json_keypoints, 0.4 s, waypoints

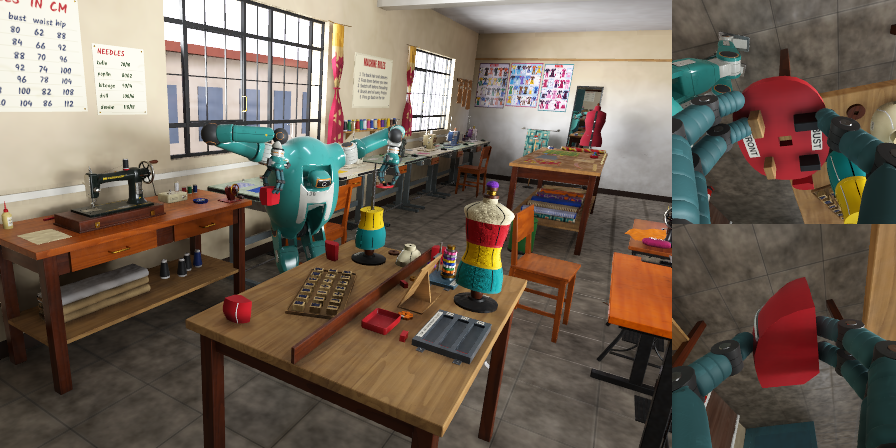R 290 -329 1073, 6 -20 -98, 96 28 0, 44, tips 0 -31 145, 12 29 146, -12 32 146. L 290 326 1072, 4 -13 -99, 98 20 1, 51, tips 0 33 145, 12 -39 146, -12 -32 146. Base. Camera 2116 -1153 1492, -81 52 -27, 53 85 5
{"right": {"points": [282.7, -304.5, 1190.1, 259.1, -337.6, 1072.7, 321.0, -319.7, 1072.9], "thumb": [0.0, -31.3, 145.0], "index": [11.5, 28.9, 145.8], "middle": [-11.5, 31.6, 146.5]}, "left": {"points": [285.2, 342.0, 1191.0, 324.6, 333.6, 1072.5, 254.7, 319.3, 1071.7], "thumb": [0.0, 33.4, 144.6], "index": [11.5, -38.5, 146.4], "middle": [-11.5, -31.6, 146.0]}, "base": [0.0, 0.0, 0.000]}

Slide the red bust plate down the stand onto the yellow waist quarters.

{"right": {"points": [281.8, -303.3, 1190.7, 265.6, -334.4, 1073.3, 313.3, -320.6, 1073.5], "thumb": [0.0, -15.4, 140.8], "index": [11.5, 17.3, 143.0], "middle": [-11.5, 17.0, 142.8]}, "left": {"points": [284.8, 343.5, 1190.9, 316.9, 333.3, 1072.3, 261.4, 321.8, 1071.8], "thumb": [0.0, -1.3, 131.6], "index": [11.5, -8.7, 138.4], "middle": [-11.5, -5.5, 138.0]}, "base": [5.3, -8.7, 0.038]}
